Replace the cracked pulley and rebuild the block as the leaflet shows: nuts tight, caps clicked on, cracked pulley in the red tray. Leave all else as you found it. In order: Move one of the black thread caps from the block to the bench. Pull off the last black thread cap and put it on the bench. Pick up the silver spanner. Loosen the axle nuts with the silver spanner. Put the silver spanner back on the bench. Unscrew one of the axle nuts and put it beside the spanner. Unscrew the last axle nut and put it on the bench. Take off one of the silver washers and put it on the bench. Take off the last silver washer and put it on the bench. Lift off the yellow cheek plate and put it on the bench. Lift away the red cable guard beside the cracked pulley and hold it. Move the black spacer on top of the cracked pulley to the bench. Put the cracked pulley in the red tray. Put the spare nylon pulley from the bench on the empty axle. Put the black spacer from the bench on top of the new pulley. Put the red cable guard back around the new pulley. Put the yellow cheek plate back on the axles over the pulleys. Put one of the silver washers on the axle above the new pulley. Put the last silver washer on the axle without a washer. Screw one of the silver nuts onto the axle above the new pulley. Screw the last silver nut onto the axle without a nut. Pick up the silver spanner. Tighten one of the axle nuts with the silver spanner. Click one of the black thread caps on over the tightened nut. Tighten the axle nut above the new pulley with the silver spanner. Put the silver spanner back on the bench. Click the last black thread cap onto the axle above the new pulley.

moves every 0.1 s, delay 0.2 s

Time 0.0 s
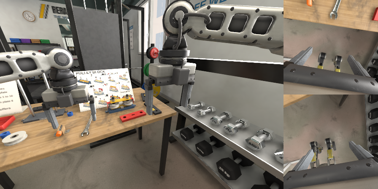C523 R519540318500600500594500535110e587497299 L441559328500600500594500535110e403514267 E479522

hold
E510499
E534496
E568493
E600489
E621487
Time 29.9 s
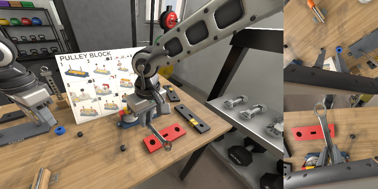C536 R505575310500600500418500443018e559479282 L424567307500600500409500542032e374525257 E500536

R521499508499522500500e518503500
R524499509500524500500e525508504
R520500508500521500500e523508504
R513500506500515499500e516507503
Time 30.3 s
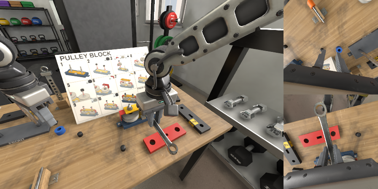C536 R513574312500600500406500466018e567480282 L424567307500600500409500542032e374525257 E500536

R506500504500507499500
R502500501
hold
hold
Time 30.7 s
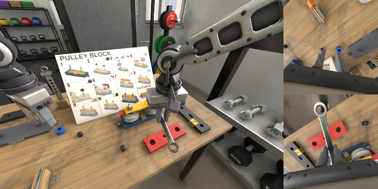C536 R518574314500600500401500484018e571482283 L424567307500600500409500542032e374525257 E500536

R498499505
R495499509e501507507
R494500511e502510510
R495501511e501510509
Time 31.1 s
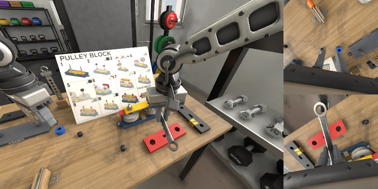C536 R517574315500600500401500484018e571482283 L424567307500600500409500542032e374525257 E500536

R495500511501500501500e500509508
R496500510e500508507
R500500507500496500500e504508506
R505500503500492500500e509508504
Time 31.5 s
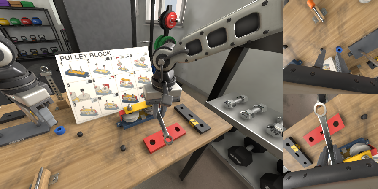C536 R515575320500600500401500484018e571487287 L424567307500600500409500542032e374525257 E500536

R509500503500488500500e512507501
R512500504500484500500
R513500505500482500500
R513500506500481499500
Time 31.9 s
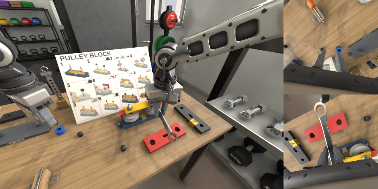C536 R518575322499600500405499468018e576491289 L424567307500600500409500542032e374525257 E500536

R511500506500484499500
R509500506500486500500
R507500505500490500500
R505500503500493499500
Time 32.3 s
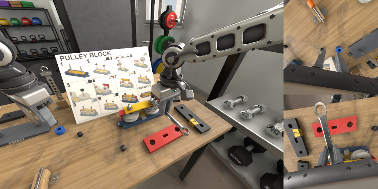C536 R522575324500600500415500447018e579493289 L424567307500600500409500542032e374525257 E500536

hold
hold
R500500500500500500500
hold
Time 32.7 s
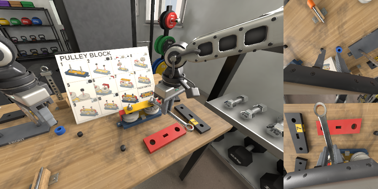C536 R524575325500600500420500440018e581495289 L424567307500600500409500542032e374525257 E500536

R500499500500501500500
R499499499500503500500
R499499497500504500500
R505499493500503500500
R512499489
R514499489
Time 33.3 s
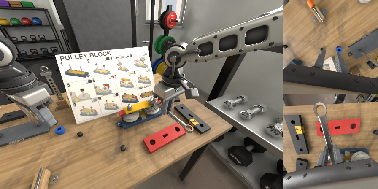C536 R524575324500600500418500443018e581494289 L424567307500600500409500542032e374525257 E500536

R511498490500499500500
R503494490500493500500
R494491489500485500500
R485492483500476499500
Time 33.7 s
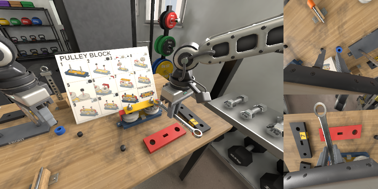C536 R529574320500600500419500442018e587493285 L424567307500600500409500542032e374525257 E500536

R478496476500470499500e489495503
R473499474500467500500e485496506
R471499477499466501500e483499508
R469500480499466500500
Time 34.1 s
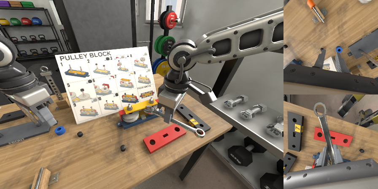C536 R522571311500600501447501415018e585492285 L424567307500600500409500542032e374525257 E500536

R467500481500466500500
R465500484500466500500
R465500487499467501500
R464500490499467501500
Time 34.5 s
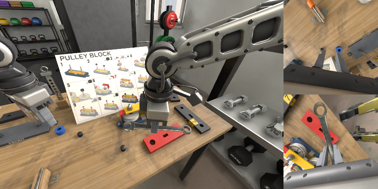C536 R508571303500600500496500400018e576492290 L424567307500600500409500542032e374525257 E500536

R463499491500466500500
R463499492500466500500e466507508
R463500492500466501500e467507506
R463501492500466501500
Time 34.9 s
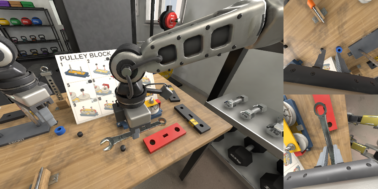C536 R491571298501600500546499411018e562496295 L424567307500600500409500542032e374525257 E500536

R463502492500466500500
R464504492500466500500
R464506492500466501500
R465510493500466501500
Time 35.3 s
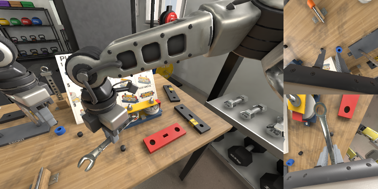C536 R475572295501600499584499446018e547501298 L424567307500600500409500542032e374525257 E500536

R468515493500466500500
R474522494500467501500
R482529496501469501500
R491533499501481501500
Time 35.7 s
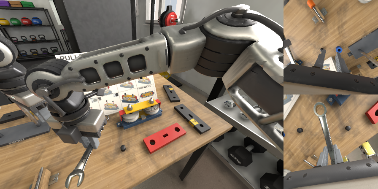C536 R461578292501600499600499495018e533509299 L424567307500600500409500542032e374525257 E500536

R497532500500493500500e493514501
R500525500
R501517500
R501509500
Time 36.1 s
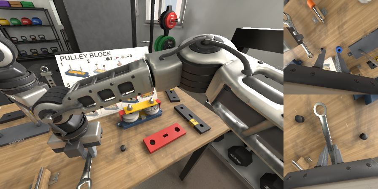C536 R457593291500600500598500519018e526518299 L424567307500600500409500542032e374525257 E500536

R500503500500500500517
R500500500500500500500
hold
hold
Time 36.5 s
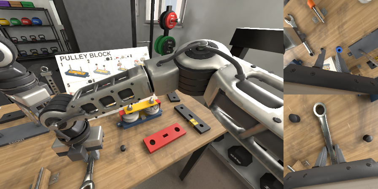C536 R457595291500600500598500518035e526519299 L424567307500600500409500542032e374525257 E500536

R500499500
R500493500
R500485500
R500475500
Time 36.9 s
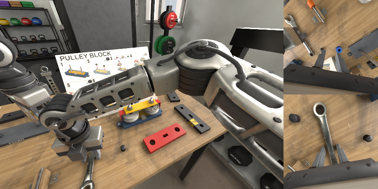C536 R457594291500600500598500518035e526519299 L424567307500600500409500542032e374525257 E500536

R501468500500504500500
R504465503500522500500
R509467506500540500500
R517472511500549500500e518474496
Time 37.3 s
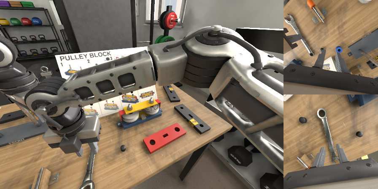C536 R458583291500600500599500512035e528514299 L424567307500600500409500542032e374525257 E500536

R523477515500551500500
R527483518500551500500
R529488519499551500500
R530492519499551500500
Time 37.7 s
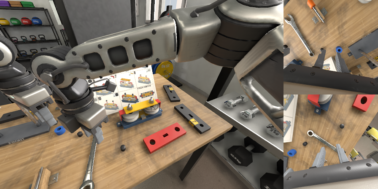C536 R466571297500600500582500442035e535503297 L424567307500600500409500542032e374525257 E500536

R531494520500550500500e526483495
R531496520500550500500e524483493
R531497520500551500500e523485493 L501499500
R531499520500551499500e521488493 L507495503500499500500
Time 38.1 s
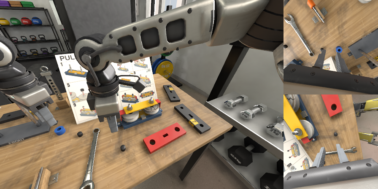C536 R479568305499600500519500402035e547497296 L424567307500600500409500542032e374525257 E500536

R531499521500551499500e519489492 L516490507500497500500
R532500521500550500500e518489491 L529491512500496500500
R532500521500550500500 L541494516500495500500
R531500520500551500500 L547498518500495500500
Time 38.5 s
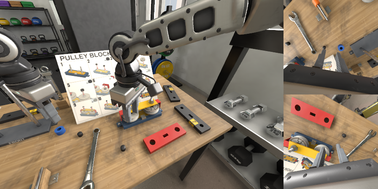C536 R493567314500600500445500417035e557491293 L429564309500600500408500540032e375523261 E500536

R531500520500551500500 L548500519501495500500
R531500521500550499500 L547500519501494500500
R531500521500550499500e515500497 L548500519500494499500e536489534
R531499520500551500500e523509502 L548500519500495499500e538489531
